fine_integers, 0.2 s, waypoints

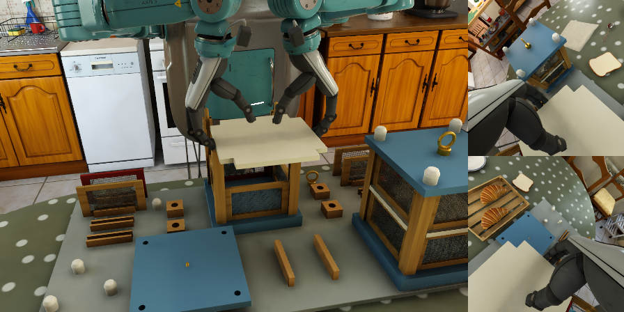R 512 -87 304, 0 52 -86, -1 -86 -52, 70, tips 15 4 125, 21 90 126, 4 90 125. L 514 44 301, 0 -41 -91, 0 -91 41, 71, tips 15 -4 124, 21 -90 126, 4 -90 125. Base. Camera 1134 -178 591, -87 14 -48, 17 99 -3
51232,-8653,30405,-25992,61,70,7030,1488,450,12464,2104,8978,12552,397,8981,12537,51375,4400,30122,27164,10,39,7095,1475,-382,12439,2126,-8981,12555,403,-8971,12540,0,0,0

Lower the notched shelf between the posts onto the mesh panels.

51023,-8121,30527,-25848,-8,50,5519,1489,465,12466,2104,8116,12577,398,8086,12512,51150,3917,30196,27019,-37,35,5595,1489,-363,12430,2114,-8107,12599,404,-8163,12510,-2449,0,0
